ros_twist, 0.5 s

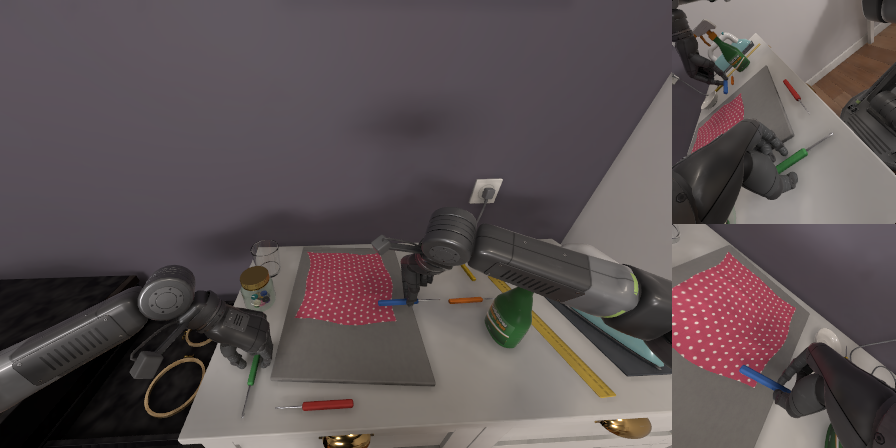R 496 -147 292, -21 0 -98, 98 -2 -21, 0, tips 15 35 124, 16 57 125, 7 44 64, -9 41 57, -21 41 52. L 373 184 228, 0 4 -100, -8 100 4, 16, tips 15 -25 125, 15 -68 126, 6 -44 74, -10 -40 66, -22 -39 60. Base. Camera 140 4 705, 85 4 -52, 4 -100 0

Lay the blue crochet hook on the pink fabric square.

right_twist: {linear: {x: 0.146, y: 0.175, z: -0.017}, angular: {x: 0.00, y: 0.14, z: 0.04}}
right_gripper: {position: 0.000}
right_thumb: {thumb_x: 0.000, thumb_y: 0.000, thumb_z: 0.000}
right_index: {index_x: 0.000, index_y: 0.000, index_z: 0.000}
right_middle: {middle_x: 0.000, middle_y: 0.002, middle_z: -0.003}
right_ring: {ring_x: -0.001, ring_y: 0.005, ring_z: -0.003}
right_little: {little_x: -0.001, little_y: 0.002, little_z: -0.002}
left_twist: {linear: {x: 0.001, y: 0.001, z: -0.001}, angular: {x: 0.00, y: 0.00, z: 0.00}}
left_gripper: {position: 0.015}
left_thumb: {thumb_x: 0.000, thumb_y: 0.000, thumb_z: 0.000}
left_index: {index_x: 0.001, index_y: -0.002, index_z: -0.001}
left_middle: {middle_x: 0.000, middle_y: 0.000, middle_z: 0.000}
left_ring: {ring_x: 0.000, ring_y: 0.000, ring_z: 0.000}
left_little: {little_x: 0.000, little_y: 0.000, little_z: 0.000}
cmd_vel: {linear: {x: 0.000, y: 0.000}, angular: {z: 0.000}}
